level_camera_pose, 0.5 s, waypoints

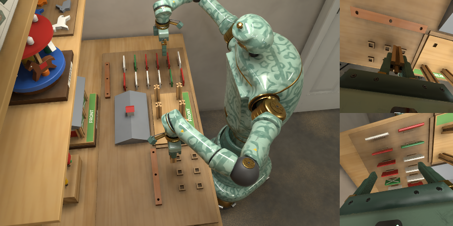R -38 995 1182, 0 100 0, 11 0 -99, 110. L 11 1055 597, 0 100 -1, -11 1 99, 25. Base. Camera 1193, 0 80 60, 100 0 0
R491749545500600500511500401110 L503764399500600499489501599025 B500500500

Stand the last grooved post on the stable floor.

L493763426500600499489500599015
